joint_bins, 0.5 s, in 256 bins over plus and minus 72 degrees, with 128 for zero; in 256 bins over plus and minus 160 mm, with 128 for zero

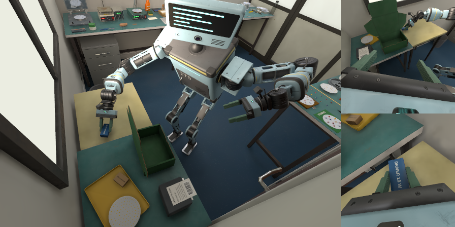R joints 85 37 -57 82 -116 44 -6, 698 -177 0, 59 48 -65, 64 -77 2, 41. L joints 91 134 -53 139 -14 41 -83, 333 347 286, 60 -64 -48, -80 -54 -28, 110. Torso joints 335. Base. Camera 914 427 828, -54 -38 -75, -65 75 9

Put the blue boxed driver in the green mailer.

131 138 129 157 128 141 142 89 128 128 128 128 128 128 128 255 128 128 128 128
